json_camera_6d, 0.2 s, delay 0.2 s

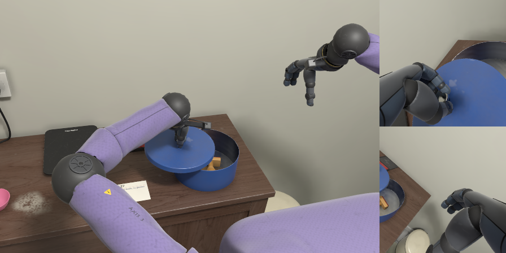R 283 -92 944, -6 81 59, -27 -58 77, 83, tips 17 -11 104, 26 92 107, 7 92 107. L -26 41 1030, -7 80 60, -2 60 -80, 11, tips 17 -29 104, 26 -55 106, 7 -55 106. Camera 784, 6 -80 -59
{"right": {"position": [0.283, -0.092, 0.944], "rotation": [-0.960, 0.115, -0.257, -0.275, -0.582, 0.766], "gripper": 0.083, "thumb": [0.017, -0.011, 0.104], "index": [0.026, 0.092, 0.107], "middle": [0.007, 0.092, 0.107]}, "left": {"position": [-0.026, 0.041, 1.030], "rotation": [0.997, 0.068, 0.022, -0.023, 0.596, -0.803], "gripper": 0.011, "thumb": [0.017, -0.029, 0.104], "index": [0.026, -0.055, 0.106], "middle": [0.007, -0.055, 0.106]}}

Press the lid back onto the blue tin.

{"right": {"position": [0.284, -0.092, 0.944], "rotation": [-0.959, 0.114, -0.258, -0.275, -0.582, 0.765], "gripper": 0.083, "thumb": [0.017, -0.011, 0.104], "index": [0.026, 0.092, 0.107], "middle": [0.007, 0.092, 0.107]}, "left": {"position": [0.046, 0.029, 1.067], "rotation": [0.998, 0.067, 0.021, -0.023, 0.598, -0.801], "gripper": 0.000, "thumb": [0.019, -0.048, 0.097], "index": [0.026, -0.041, 0.099], "middle": [0.007, -0.048, 0.103]}}
